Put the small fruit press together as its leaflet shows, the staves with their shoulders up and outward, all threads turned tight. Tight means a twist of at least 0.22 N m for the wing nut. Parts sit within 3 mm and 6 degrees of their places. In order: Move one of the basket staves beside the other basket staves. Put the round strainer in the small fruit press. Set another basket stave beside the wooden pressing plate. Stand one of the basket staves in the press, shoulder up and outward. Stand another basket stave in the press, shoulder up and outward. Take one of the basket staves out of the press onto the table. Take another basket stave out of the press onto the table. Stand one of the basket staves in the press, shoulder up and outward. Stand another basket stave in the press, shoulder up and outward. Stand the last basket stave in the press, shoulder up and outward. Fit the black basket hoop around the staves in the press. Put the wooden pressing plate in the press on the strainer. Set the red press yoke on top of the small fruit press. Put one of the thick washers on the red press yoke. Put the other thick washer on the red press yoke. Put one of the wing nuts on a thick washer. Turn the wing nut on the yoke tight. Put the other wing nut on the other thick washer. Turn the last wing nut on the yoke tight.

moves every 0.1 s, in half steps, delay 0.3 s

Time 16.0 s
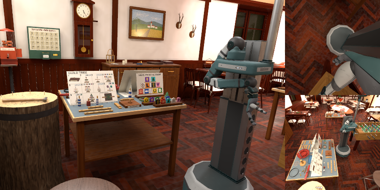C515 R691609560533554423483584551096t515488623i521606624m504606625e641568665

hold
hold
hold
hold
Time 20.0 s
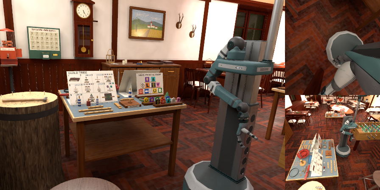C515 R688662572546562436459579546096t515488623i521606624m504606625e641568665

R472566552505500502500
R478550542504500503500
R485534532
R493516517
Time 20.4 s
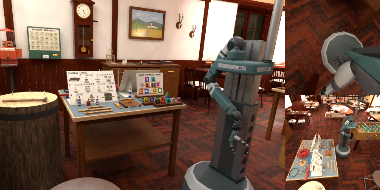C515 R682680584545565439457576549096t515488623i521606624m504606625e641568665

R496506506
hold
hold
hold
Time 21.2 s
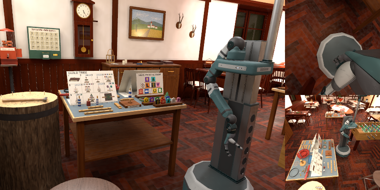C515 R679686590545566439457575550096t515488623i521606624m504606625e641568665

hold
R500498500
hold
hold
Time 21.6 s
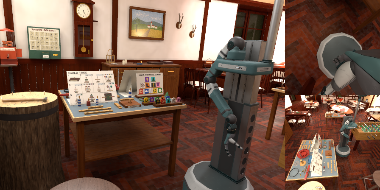C515 R679686590545566439457575550096t515488623i521606624m504606625e641568665

hold
hold
hold
hold
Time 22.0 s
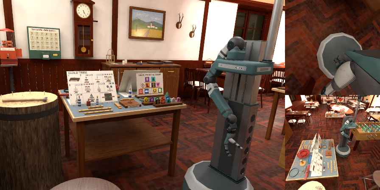C515 R679686590545566439457575550096t515488623i521606624m504606625e641568665

hold
hold
hold
hold
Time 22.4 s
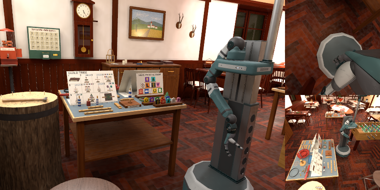C515 R679686590545566439457575550096t515488623i521606624m504606625e641568665

hold
hold
hold
hold
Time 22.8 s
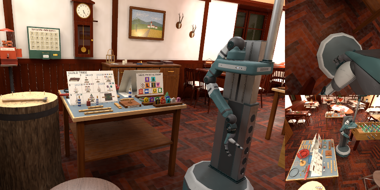C515 R679686590545566439457575550096t515488623i521606624m504606625e641568665

hold
hold
hold
hold
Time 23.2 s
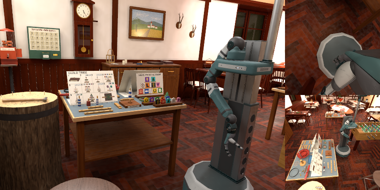C515 R679686590545566439457575550096t515488623i521606624m504606625e641568665

hold
hold
hold
hold
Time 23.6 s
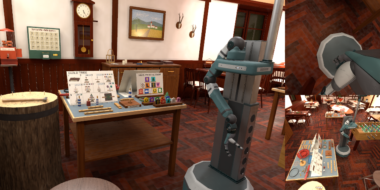C515 R679686590545566439457575550096t515488623i521606624m504606625e641568665

hold
hold
hold
hold
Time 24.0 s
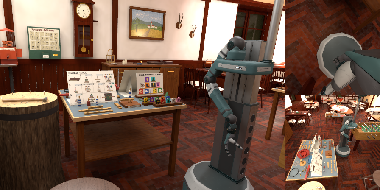C515 R679686590545566439457575550096t515488623i521606624m504606625e641568665

hold
hold
hold
R503496496
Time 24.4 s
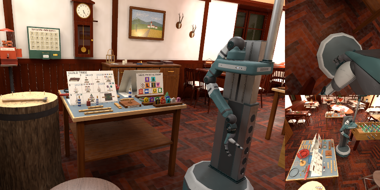C515 R679686590545566439457575550096t515488623i521606624m504606625e641568665

R509482482497500499500
R520456459496500497500
R531424436494500496500
R539396421491500495500
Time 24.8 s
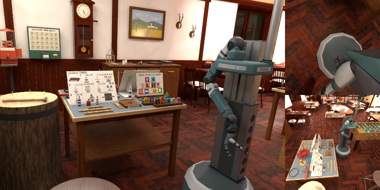C515 R679685589545566439457575550096t515488623i521606624m504606625e641568665

R542374417491500495500
R541356420488500495500
R535352431488500495500
R527358446488500495500
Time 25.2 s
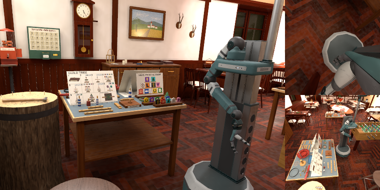C515 R686667575546561436459579546096t515488623i521606624m504606625e641568665

R519380462491500495500
R513412476494500496500
R500500500500500500500
hold
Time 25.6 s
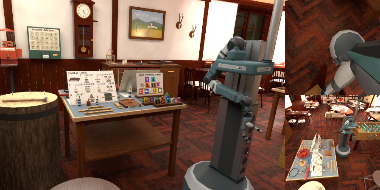C515 R693636562549555432462583540096t515488623i521606624m504606625e641568665

hold
hold
hold
hold
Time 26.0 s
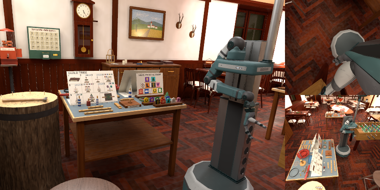C515 R694633561549554432462584540096t515488623i521606624m504606625e641568665

R504500503500498500500
R509500505500496500500
R511500504500496500500
R511500504500496500500
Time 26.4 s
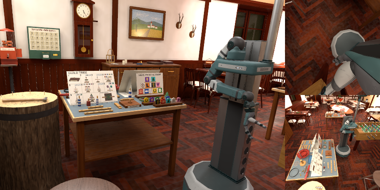C515 R694633561549554432462584539096t515488623i521606624m504606625e641568665

R511500504500494500500
R510500506500494500500
R510500506500496500500
R512498505500496500500
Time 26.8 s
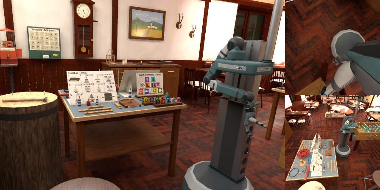C515 R696633562551554433461584538096t515488623i521606624m504606625e640568664

R512498505500494500500
R512500505500494500500
R510500506500496500500
R509500505500496500500
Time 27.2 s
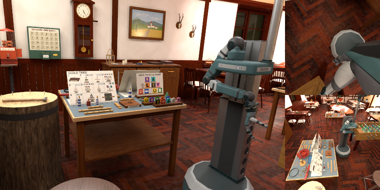C515 R698633563553554435459584537096t515488623i521606624m504606625e638568663

R506500504
hold
hold
hold
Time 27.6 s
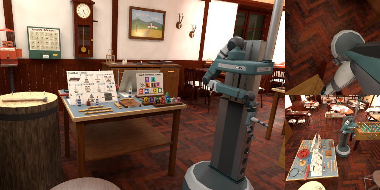C515 R700633564556554437458584535096t515488623i521606624m504606625e637568663

hold
hold
hold
hold
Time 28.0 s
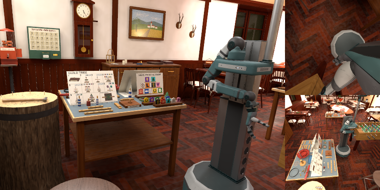C515 R700633564556554437458584535096t515488623i521606624m504606625e637568663

hold
hold
hold
hold
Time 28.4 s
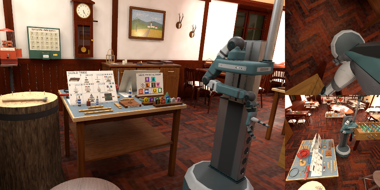C515 R700633564556554437458584535096t515488623i521606624m504606625e637568663

hold
hold
hold
hold
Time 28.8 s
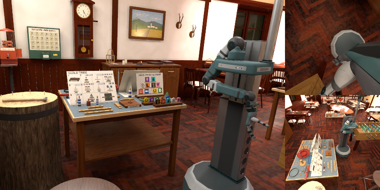C515 R700633564556554437458584535096t515488623i521606624m504606625e637568663

hold
hold
hold
hold
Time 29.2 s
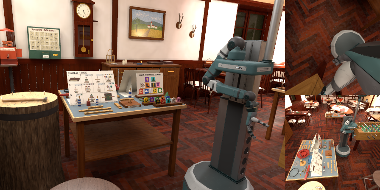C515 R700633564556554437458584535096t515488623i521606624m504606625e637568663

hold
hold
hold
hold
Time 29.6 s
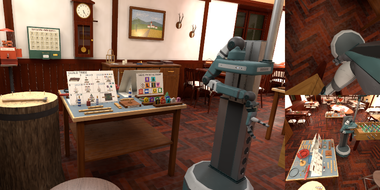C515 R700633564556554437458584535096t515488623i521606624m504606625e637568663

hold
hold
R504500503500498500500
R509500505500496500500
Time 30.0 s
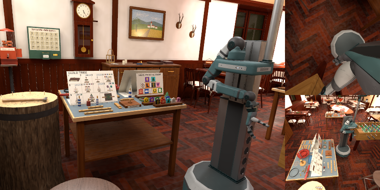C515 R700633564556554437458584535096t515488623i521606624m504606625e637568663

R510500506500494500500
R511500508500494500500
R511500508500494500500
R512500507500494500500
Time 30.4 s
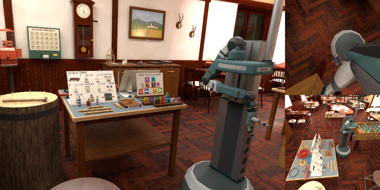C515 R701633565557554438457584534096t515488623i521606624m504606625e636568662

R512500507500496500500
R510500506500496500500
R504500504
R502500504
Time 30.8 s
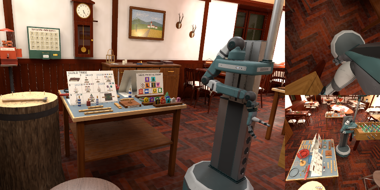C515 R704633567560554441456584533096t515488623i521606624m504606625e634568661

hold
hold
hold
R496514506503500501500
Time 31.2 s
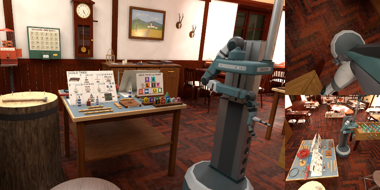C515 R705633568560554442455584532096t515488623i521606624m504606625e634568660

R492530511504500504500
R485546519508500507500
R478560529511500508500
R473572536513500509500
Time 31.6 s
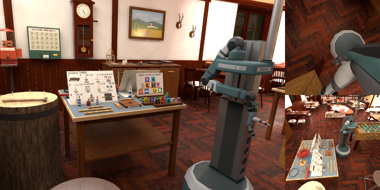C515 R704635568560556442455583533096t515488623i521606624m504606625e634568660

R469576542514500511500
R467576545515500513500
R463576547515500513500
R462574550515500513500
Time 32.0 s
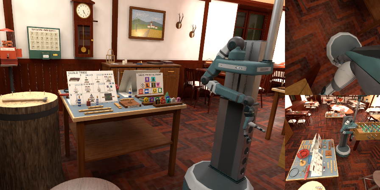C515 R699649575556564447450577539096t515488623i521606624m504606625e634568660

R460570551515500513500
R458566554515500513500
R457564557514500511500
R456562560514500511500
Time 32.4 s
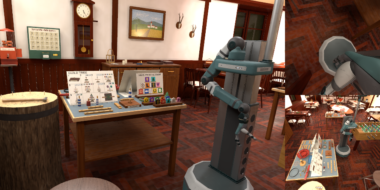C515 R691666585550574455443567547096t515488623i521606624m504606625e634568660

R454558561515500513500
R452556561515500513500
R453554563515500513500
R450550567515500513500
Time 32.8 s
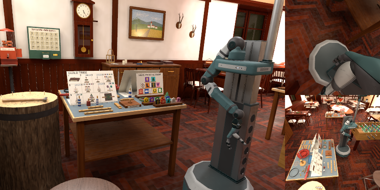C515 R681680598544582463438557554096t515488623i521606624m504606625e634568660

R448546566514500511500
R450540562514500511500
R457532557513500509500
R467524545511500508500
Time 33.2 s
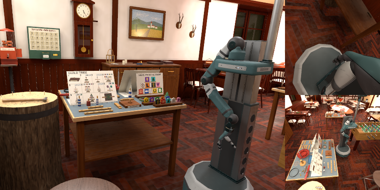C515 R669692612536589472433545559096t515488623i521606624m504606625e633568660

R476516532507500505500
R486508520
R492502511
hold
